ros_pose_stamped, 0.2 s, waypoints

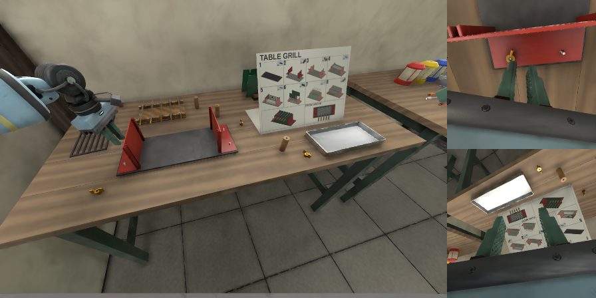R 440 -384 312, 47 1 -88, -1 100 1, 50. L 598 365 68, 4 -14 -99, -100 7 -5, 16. Base. Head 0 47. Camera 216 -1 423, 69 0 -73, 0 -100 0
right_pose: {position: {x: 0.4401, y: -0.3844, z: 0.3124}, orientation: {x: -0.004, y: 0.970, z: 0.006, w: 0.242}}
right_gripper: {position: 0.0497}
left_pose: {position: {x: 0.5979, y: 0.3646, z: 0.0684}, orientation: {x: 0.677, y: -0.732, z: 0.064, w: 0.033}}
left_gripper: {position: 0.0161}
base: {forward: 0.0000, left: 0.0000, turn_left: 0.000}
head: {pan: 0.000, tilt: 0.813}

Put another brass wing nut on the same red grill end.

right_pose: {position: {x: 0.4398, y: -0.3837, z: 0.3126}, orientation: {x: -0.005, y: 0.970, z: 0.006, w: 0.243}}
left_pose: {position: {x: 0.5485, y: 0.3715, z: 0.0716}, orientation: {x: 0.718, y: -0.692, z: 0.064, w: 0.039}}
left_gripper: {position: 0.0290}
base: {forward: 0.0001, left: 0.0000, turn_left: 0.000}
head: {pan: -0.002, tilt: 0.811}
